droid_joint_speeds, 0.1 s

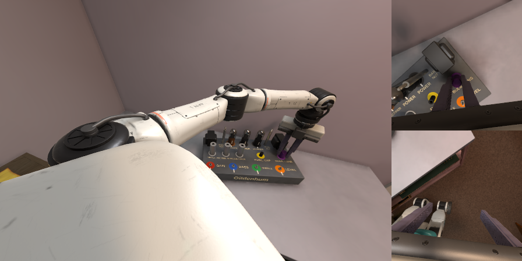R joints 110 63 -77 123 -64 110 -114, 330 -260 1092, 0 0 -100, 0 -100 0, 128. L joints 86 19 -88 40 -93 87 -132, 635 228 885, 0 0 -100, 44 -90 0, 23. Torso joints 357. Base. Head 62 40. Camera 110 75 1336, 36 68 -64, 88 -47 0

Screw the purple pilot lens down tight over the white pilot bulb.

[0.00, 0.00, 0.00, 0.00, 0.00, 0.00, 0.00, 0.00, 0.00, -0.02, 0.00, -0.05, 0.00, 0.00, -0.01, 0.74, 0.000, 0.000, 0.000, 0.00, 0.00, 0.00]
